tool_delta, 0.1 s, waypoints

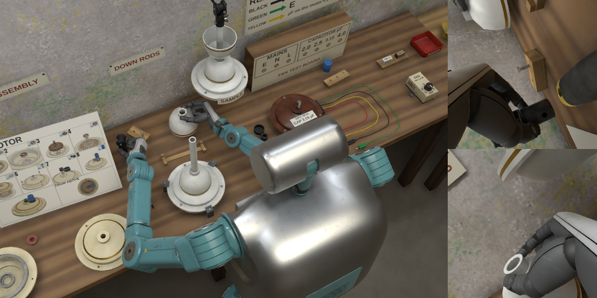R -128 1498 1103, -98 17 5, 5 -3 100, 16, tips 15 25 124, 15 68 125, 6 44 63. L -338 1532 979, -76 47 45, -51 -1 -86, 11, tips 16 -29 124, 15 -65 125, 7 -45 63. Base. Camera 2452, 1 84 53, 100 -1 0

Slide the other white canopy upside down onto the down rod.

R509438473495504468485t501517496i502484496m500500500 L478498470508504507489t501484495i503516495m500500500 B500500500
